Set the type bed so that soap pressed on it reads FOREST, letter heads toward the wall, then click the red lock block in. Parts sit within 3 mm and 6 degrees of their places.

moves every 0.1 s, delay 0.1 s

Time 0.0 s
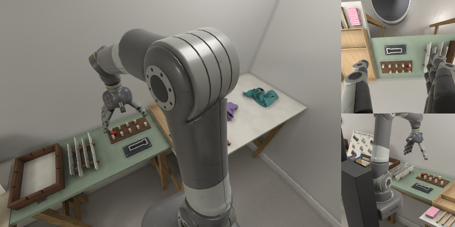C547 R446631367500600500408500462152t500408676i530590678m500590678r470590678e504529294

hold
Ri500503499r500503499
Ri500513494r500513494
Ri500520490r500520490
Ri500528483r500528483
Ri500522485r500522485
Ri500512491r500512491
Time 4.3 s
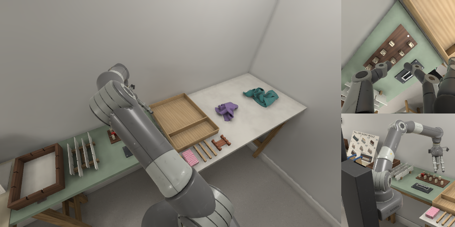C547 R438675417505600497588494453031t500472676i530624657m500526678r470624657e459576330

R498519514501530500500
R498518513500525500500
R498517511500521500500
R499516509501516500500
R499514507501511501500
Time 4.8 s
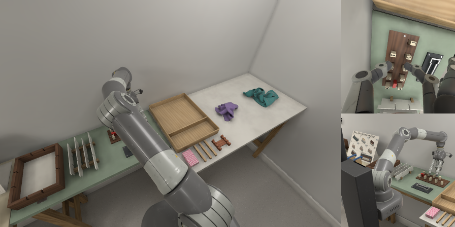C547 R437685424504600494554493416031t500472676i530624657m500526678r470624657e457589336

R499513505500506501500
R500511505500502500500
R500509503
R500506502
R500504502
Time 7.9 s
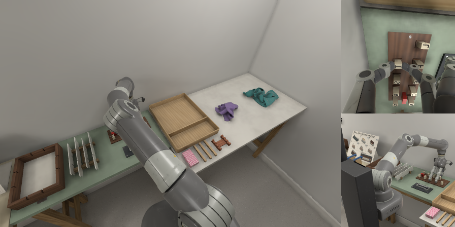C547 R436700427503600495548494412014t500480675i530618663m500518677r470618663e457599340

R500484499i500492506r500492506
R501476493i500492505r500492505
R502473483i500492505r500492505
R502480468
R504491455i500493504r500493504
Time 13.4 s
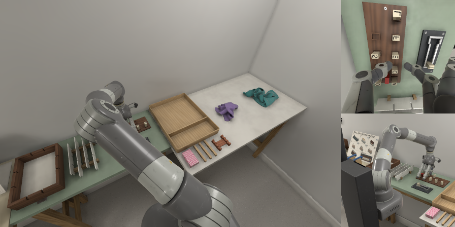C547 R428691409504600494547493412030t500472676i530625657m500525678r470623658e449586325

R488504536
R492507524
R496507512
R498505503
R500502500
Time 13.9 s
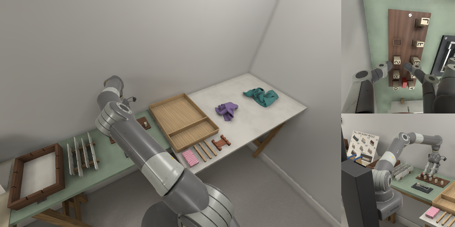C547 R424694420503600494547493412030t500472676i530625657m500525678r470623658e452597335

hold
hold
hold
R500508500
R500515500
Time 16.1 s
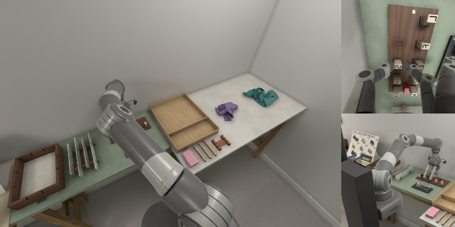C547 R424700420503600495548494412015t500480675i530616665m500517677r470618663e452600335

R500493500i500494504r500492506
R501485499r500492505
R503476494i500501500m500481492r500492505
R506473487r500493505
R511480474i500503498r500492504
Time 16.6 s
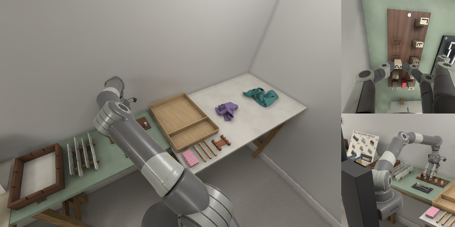C547 R425691418503600495547494412014t500480675i530607671m500517677r470606671e451592331

R517490462i500499500r500496502
R520496456i500497502r500500499
R521498455r500497501
R521500456i500496502r500495502
R521501456i500499501r500494503
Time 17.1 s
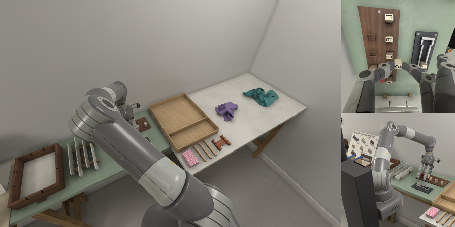C547 R435688395502600495548495412014t500480675i530605672m500517677r470599674e450572313

R520502457i500499500r500495502
R518504460
R513510471i500502498
R506515483
R502514493
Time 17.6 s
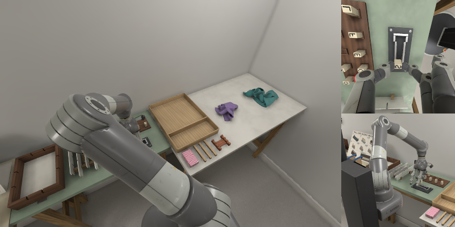C547 R443694376503600495548494412014t500480675i530601675m500517677r470594676e451564302

R500508498
R500503500
R500501500
hold
hold
R500500500
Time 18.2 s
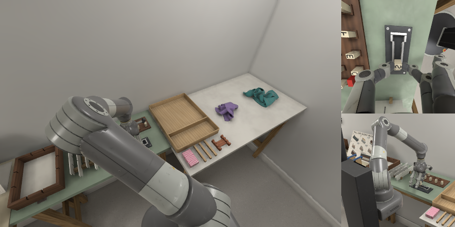C547 R443695376503600495548494412014t500480675i530601675m500517677r470594676e450565303

R499502500
R499504499
R499505499
R499506499
R499506500
R499505500
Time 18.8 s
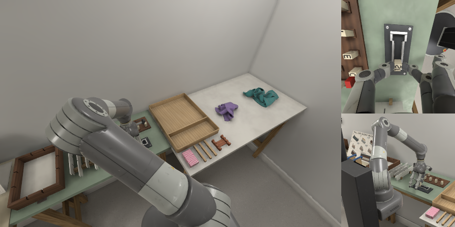C547 R442698376503600494548494412014t500480675i530601675m500517677r470594676e449567303

R499505499
R499505499
R500504500
R500503500
hold
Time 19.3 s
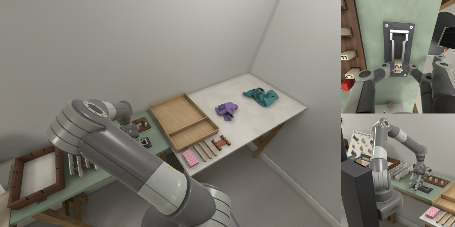C547 R442700376503600494547494412014t500480675i530601675m500517677r470594676e448568304

hold
Rt500509497i500505497m500487495
Rt500503499i500502499m500496499
Rt500499500i500500501m500501500
Rt500498500m500502500
Rt500496500m500503500
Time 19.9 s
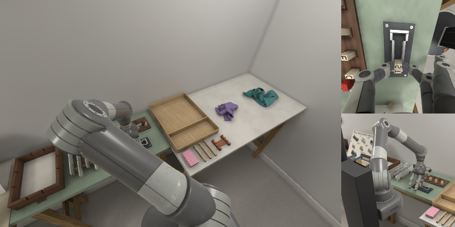C547 R442700376503600495548494412018t500478675i530601675m500519678r470594676e448568304

Rt500495500i500502499m500504500r500502499
Rt500494500i500513492m500505500r500515492
Rt500497500i500514491r500520489
Rt500498500i500517487r500517490
Ri500511491r500514490
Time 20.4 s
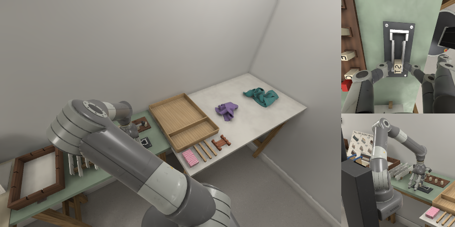C547 R442700376503600495548494412029t500473676i530614666m500525678r470612667e448568304

R500498500m500501500r500512491
R500490500i500506495
R499482503r500505496
R496480514
R491482526r500501499
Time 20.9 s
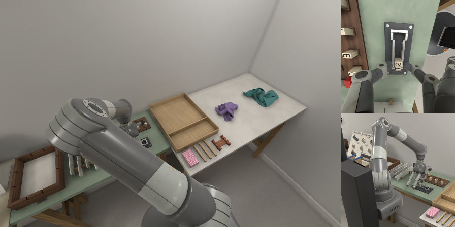C547 R441695377503600495547494412030t500472676i530624657m500525678r470624658e449566304

R488490537
R485497543
R485501544
R486502541
R489504533
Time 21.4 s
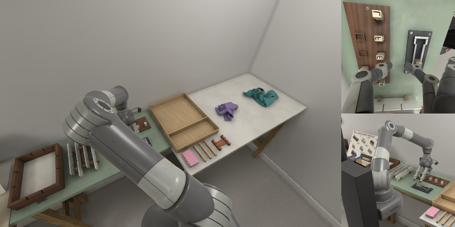C547 R434691398504600494547493412030t500472676i530625657m500526678r470625657e449578318

R492506523
R495507512
R498505504
R500503500
hold
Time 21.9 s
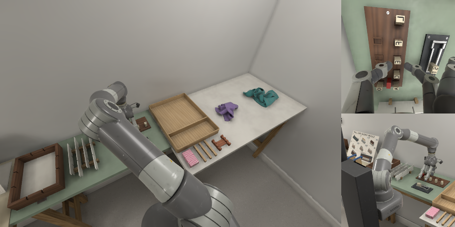C547 R431694407503600494547493412030t500472676i530624657m500526678r470625657e449584323

hold
R500501500
R500507500
R500514500
R500513500
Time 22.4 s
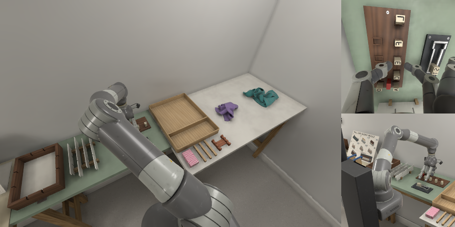C547 R431697407503600494548494412030t500472676i530624657m500526678r470625657e448585324

R500508500
R501504500
hold
hold
hold
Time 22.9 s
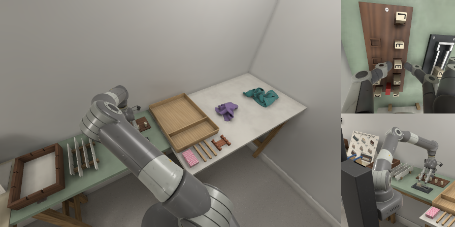C547 R431700407503600494548494412030t500472676i530624657m500526678r470625657e448587324

Rt500504500m500496500
hold
Rt500504500m500495500
Rt500504500m500495500
Rt500504500m500495500
Rt500504500m500495500
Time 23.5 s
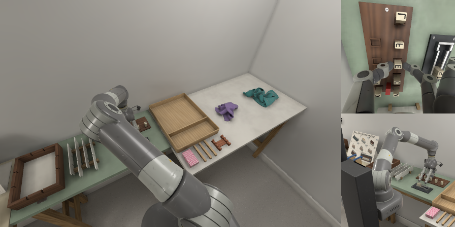C547 R431700407503600495548494412018t500478676i530624657m500519678r470625657e448587324

Rt500499500m500499500
Rt500504498i500499501m500492497r500497502
Rt500509496i500495504m500485493r500493506
Rt500513495i500491508m500480491r500493506
R500499500m500482492r500492506
R500493500i500492506m500482493r500492506
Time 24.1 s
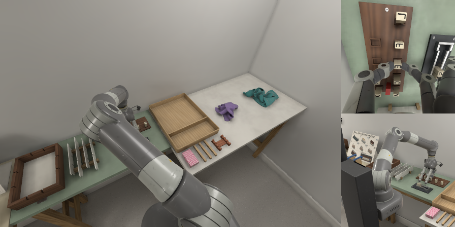C547 R431700407503600495548494412015t500479675i530618662m500517677r470618662e448587324

R500486499t500512496i500492506r500492506
R502478496i500492505r500492505
R505474491i500492505r500492505
R512479479500501500500r500492505
R518488468i500494503r500492505
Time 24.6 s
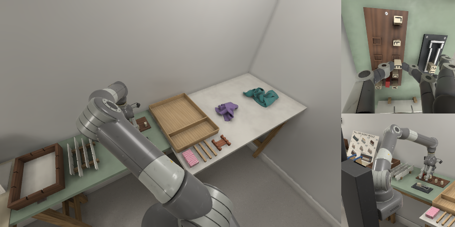C547 R433690404503600495547494412014t500479675i530606671m500517677r470606671e450577318

R521495463
R522499462i500495503
R521503463i500495503
R519505466
R513511476
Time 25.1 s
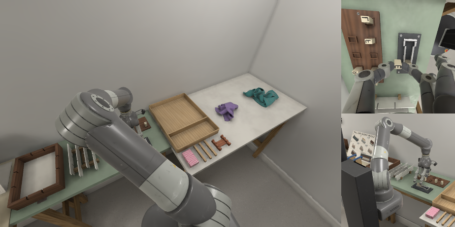C547 R445689382502600495547495412014t500479675i530598675m500517677r470599675e452563305

R506516487
R501514495
R500508498
hold
hold
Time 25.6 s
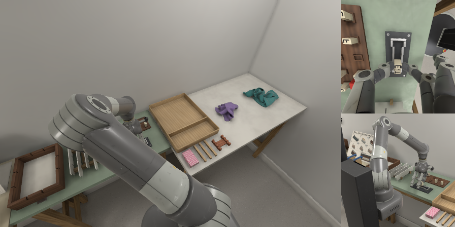C547 R446695378503600495547494412014t500479675i530598676m500517677r470599675e450565304

hold
R499501500
R499503499
R499505499
R499505498
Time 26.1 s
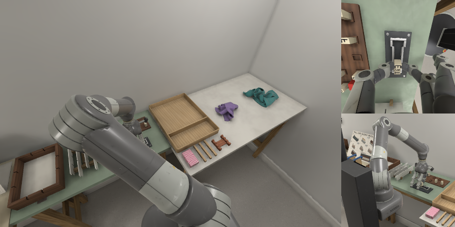C547 R446697378503600495547494412014t500479675i530597676m500517677r470599675e450565305

R499505498
R499505499
R499505500
R499506499
R499505499
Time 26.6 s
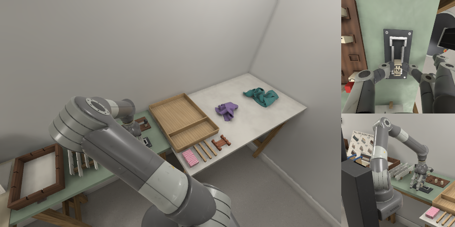C547 R445700377503600495547494412014t500479675i530597676m500517677r470599675e449567305

R500504500
R500503500
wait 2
Rt500507498m500490497
Rt500501500m500499500
Rt500499500m500501500
Rt500497500m500502500
Rt500496500m500503500
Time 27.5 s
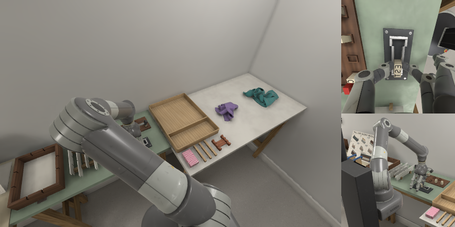C547 R445700377503600495547494412018t500478675i530597676m500519678r470599675e449568305

Rt500495500i500506497m500506500r500506497
Rt500495500i500515491r500514491
Rt500497500i500519487r500514491
Ri500517488r500512491
Ri500513490m500501500r500513490
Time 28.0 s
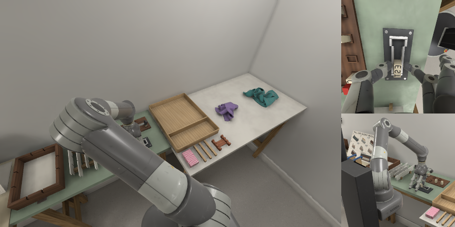C547 R445701377503600495547494412029t500472675i530615665m500525678r470613666e449568305

R500495500i500509493r500511491
R500486500
R496480505
R486480516i500501499
R474485527
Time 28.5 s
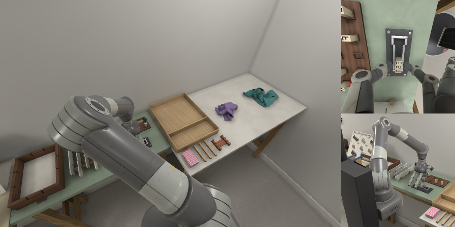C547 R441692382503600495547494412030t500472675i530624657m500525678r470624657e449566305

R467493535
R464499539
R464501540
R464501539
R465501537
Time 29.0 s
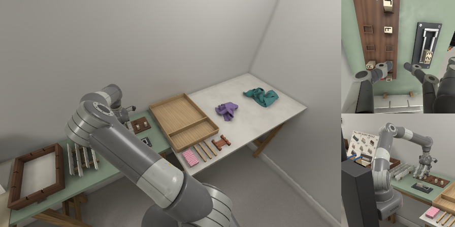C547 R421691403504600494547493412030t500472675i530625657m500525678r470624657e446583318

R469502533
R476504527
R483506519
R491507510
R497506503
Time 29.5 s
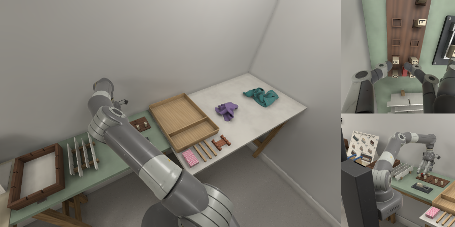C547 R412694413504600494547493412030t500472675i530625657m500525678r470624657e448599330

hold
hold
hold
R500500500
R500503500
R500510500
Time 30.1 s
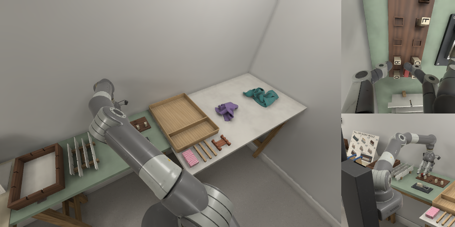C547 R412694414503600495547494412030t500472675i530625657m500525678r470624657e448599330

R500515500
R500513501
R500507500
R500502500
hold
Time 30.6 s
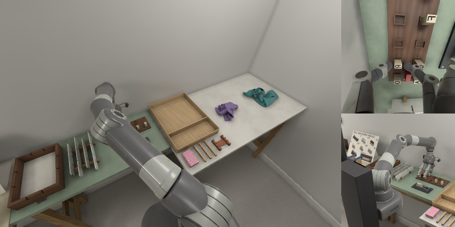C547 R412700414503600495547494412030t500472675i530625657m500525678r470624657e448602331

R500500500
hold
Rt500504500m500496500
hold
Rm500496500
Rt500504500m500495500
Rt500504500
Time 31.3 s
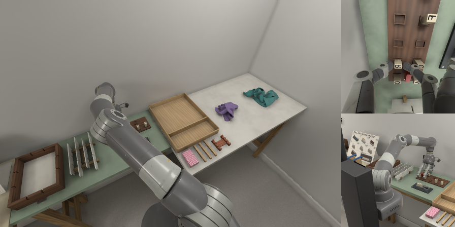C547 R412700414503600495547494412021t500476675i530625657m500521678r470624657e448602331

Rt500504500m500496500
Rt500501500m500499500
Rt500503499i500498501m500493498r500499501
Rt500508497i500494505m500486494r500493506
Rt500512495i500493506m500480491
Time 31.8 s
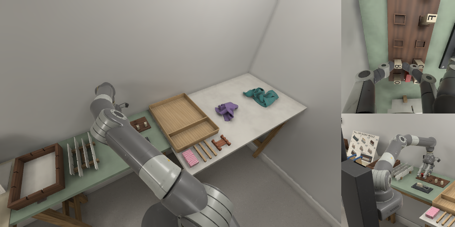C547 R412700414503600495547494412016t500479675i530622659m500518678r470623659e448602331

R500497500i500492506r500492506
R500490500t500513496i500492506r500492506
R502481498t500512496i500492506r500492506
R508474494i500492505r500492505
R516474487i500492505m500481493r500492505
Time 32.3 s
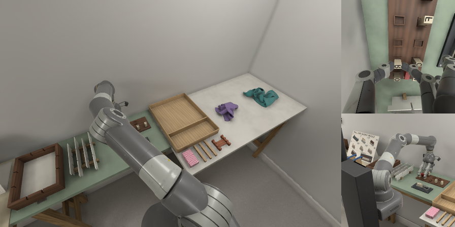C547 R413693413503600495547494412014t500479675i530610668m500517677r470610668e448595329

R526484478i500492505r500492505
R535494471i500492505r500492505
R539498468i500492504r500492504
R540499467
R540500467i500496502
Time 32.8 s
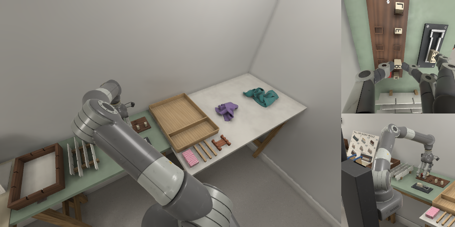C547 R429688399502600495547495412014t500479675i530599674m500517678r470599675e449575314

R539500467i500496502r500496501
R538501468
R533505472
R522512479
R510516487
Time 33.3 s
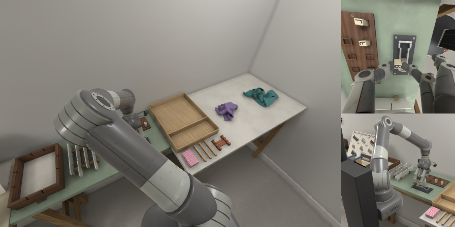C547 R449691381502600495547495412014t500479675i530595677m500517678r470594676e453563306

R502513494
R500508499
R500503500
hold
hold
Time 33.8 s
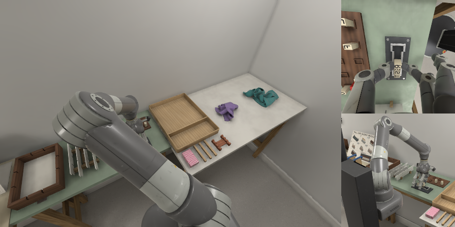C547 R449695380503600495547494412014t500479675i530595677m500517678r470594676e452564306

hold
R499502499
R498505499
R498505499
R498505499
R499505499
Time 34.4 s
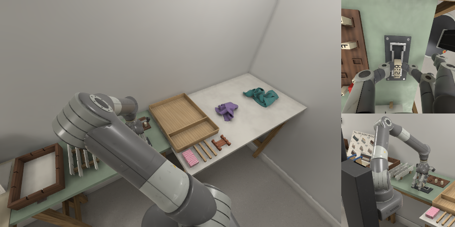C547 R449697379503600495547494412014t500479675i530595677m500517678r470594676e451566306

R499505499
R499505499
R499505500
R500505500
hold
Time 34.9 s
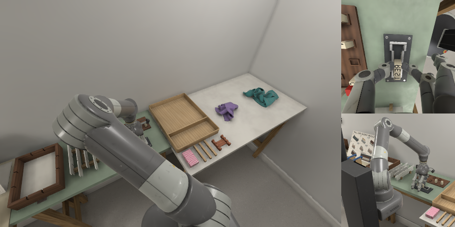C547 R448700379503600495547494412014t500479675i530595677m500517678r470594676e450567307

hold
Rt500511496m500483493
Rt500505498m500492497
Rt500499500m500501500
Rt500498500m500502500
Rt500497500m500503500
Rt500496500m500503500
Rt500490500i500511494m500510500r500512495
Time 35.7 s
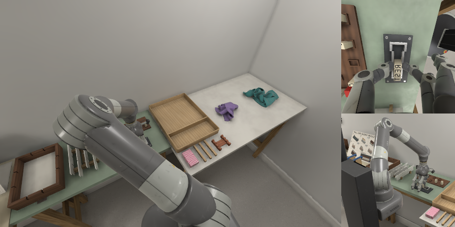C547 R448700379503600495547494412020t500477675i530595677m500520678r470594676e450567307

Ri500517491m500510500r500520489
Ri500520488m500508500r500517490
Ri500516489m500504500r500516489
Ri500513490r500512491
R500498500i500510492r500509493
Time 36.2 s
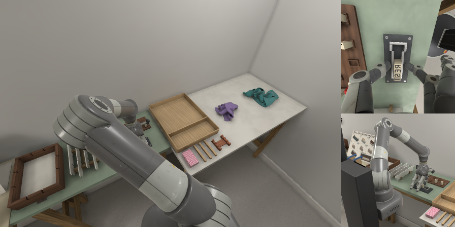C547 R448700379503600495547494412039t500468675i530616664m500530678r470616663e450567307

R500494500r500506495
R500489500500496500500
R500484500500490500500
R495483503500484500500
R488485506500479500500
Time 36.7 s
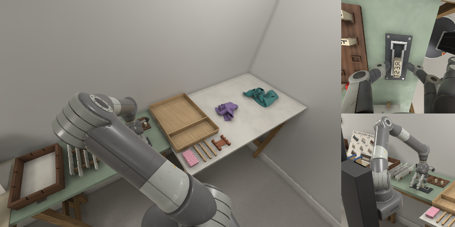C547 R447694379503600495559494419040t500467675i530624657m500531678r470624657e452563306

R481490509500476500500
R476495511500476500500
R475499513500476500500
R475500513500475500500
R475500512500476500500
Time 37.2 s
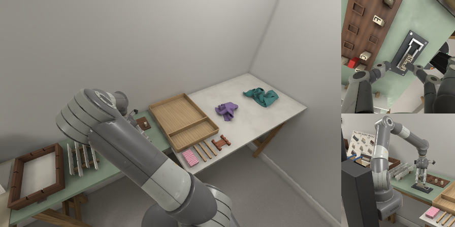C547 R436691385505600497587494450040t500467675i530624657m500531678r470624657e453565309

R475500513500476500500
R475500513500475501500
R475500513500476501500
R475500512500476501500
R475500512501476500500
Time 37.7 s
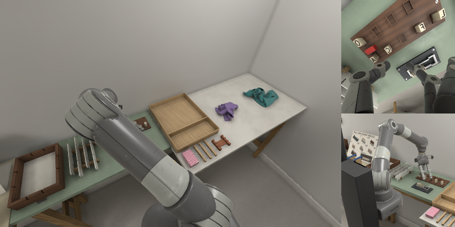C547 R422691392506600499600494496040t500467675i530624657m500531678r470624657e452571316

R475500512501476500500
R475500512500476501500
R478501512500476501500
R481502510500476501500
R485504507500483501500
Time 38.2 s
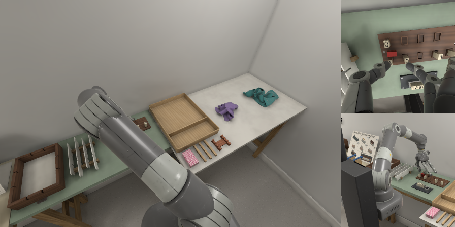C547 R408692399506600502589494546040t500467675i530624657m500531678r470624657e451579322

R490507505
R495507503
R498505501
R500503499
hold
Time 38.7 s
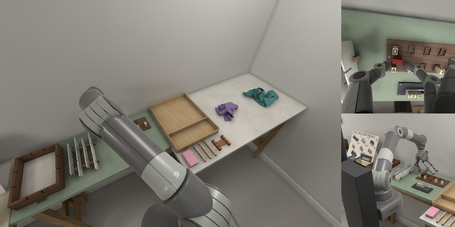C547 R406695401505600503586494551040t500467675i530624657m500531678r470624657e450583324

R500500500500499500500
hold
hold
R501506500
R501511500
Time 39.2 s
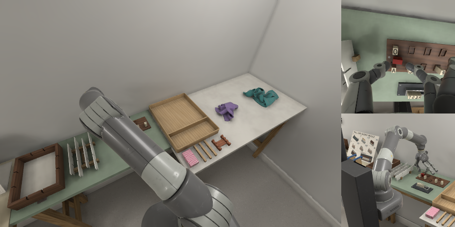C547 R406695401505600503586494551040t500467675i530624657m500531678r470624657e450583324

R501514501
R500512501
R501509500
R500505500
R500502500
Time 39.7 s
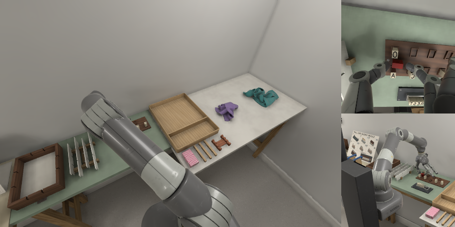C547 R406701401505600503586494551040t500467675i530624657m500531678r470624657e449586325

hold
hold
Rt500503500m500496500
Rt500504500m500495500
hold
Rt500504500m500495500
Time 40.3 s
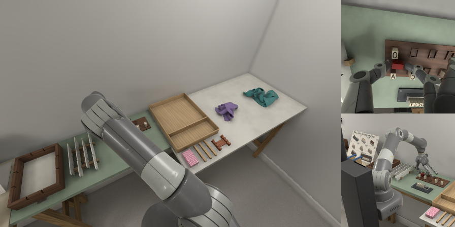C547 R406701401505600503586494551034t500470675i530624657m500527678r470624657e449586325

Rt500504500m500495500
Rm500495500
Rt500499500m500499500
Rt500504499i500498501m500493497r500498502
Rt500509497i500493506m500485494r500493506
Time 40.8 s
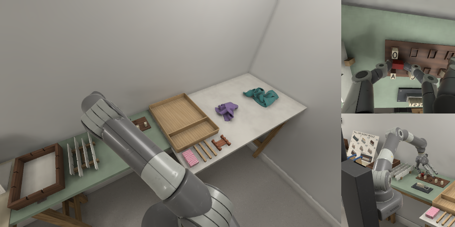C547 R406701401505600503586494551028t500472676i530624658m500523678r470624657e449586325

Rt500513496i500493506m500480493
Rt500513496i500492506m500482494r500492506
R500499500t500513496i500492506r500492506
R500497500500501500500i500492506r500492506
R500494500500506500500i500492505m500482493r500492505
